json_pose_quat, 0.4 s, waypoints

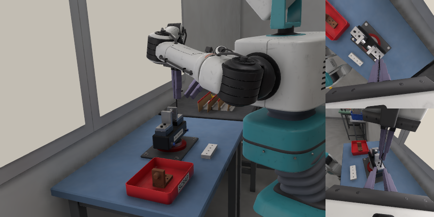R 531 -99 1050, 0 82 -58, 100 -1 0, 24. L 537 -28 1061, 0 1 -100, 98 -20 0, 4. Base. Camera -344 812 1355, 73 -63 -27, -66 -75 -6
{"right": {"position": [0.531, -0.099, 1.050], "rotation": [0.324, -0.631, -0.626, -0.325], "gripper": 0.024}, "left": {"position": [0.537, -0.028, 1.061], "rotation": [0.001, -0.774, -0.633, -0.003], "gripper": 0.004}, "base": [0.000, 0.000, 0.000]}

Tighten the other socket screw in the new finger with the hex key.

{"left": {"position": [0.535, -0.026, 1.060], "rotation": [-0.001, -0.914, -0.405, -0.003], "gripper": 0.000}}
